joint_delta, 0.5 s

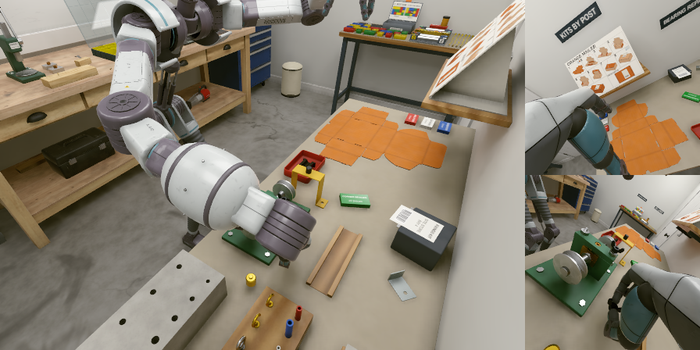R joints 97 56 -77 48 120 -89 -99, 758 -576 51, 0 0 -100, 4 100 0, 4, tips 24 40 133, 27 74 135, 9 55 80. L joints 110 43 -48 115 68 -112 57, 659 164 462, 0 0 -100, -100 0 0, 119, tips 22 14 152, 30 -130 154, 6 -130 154. Torso joints 480. Base. Camera 876 -1007 656, -32 71 -63, 91 42 0

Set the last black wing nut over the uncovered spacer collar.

R559596507693508499643497t501504499i501496499m500500500 L498500499501499501500500 T501 B500500500
